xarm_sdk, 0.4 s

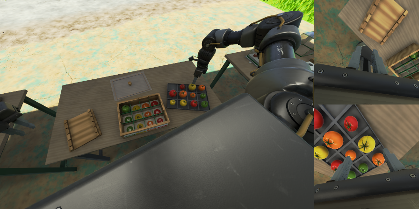R 480 -553 128, 0 0 -100, 56 -83 0, 76. L 460 370 307, 0 0 -100, 40 -92 0, 26. Base. Head -28 59. Camera 110 -31 712, 45 -23 -86, -46 -89 0
right.set_servo_cartesian([480.0, -553.3, 128.5, -179.9, 0.1, 33.7])
right.set_gripper_position(591)
left.set_servo_cartesian([460.5, 370.2, 307.4, -180.0, 0.0, 23.4])
left.set_gripper_position(204)
base.move(0.0, 0.0, 0.0)
head.move(-27.5, 59.5)

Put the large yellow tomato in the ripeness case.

right.set_servo_cartesian([480.6, -553.6, 93.7, -179.9, 0.2, 33.7])
left.set_servo_cartesian([460.5, 370.1, 307.4, -179.9, 0.0, 23.4])
